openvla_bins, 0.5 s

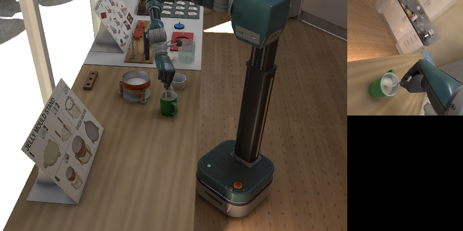R -32 -132 1782, -12 90 42, 46 43 -78, 0, tips 15 41 125, 16 53 126, 6 45 62, -10 43 56, -22 42 51. Base. Camera 1168, 2 -78 -63

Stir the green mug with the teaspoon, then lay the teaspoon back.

128 129 126 128 128 128 1 128 128 128 128 128 128 128 128 128 128 128 128 128 128 128 128 128 128
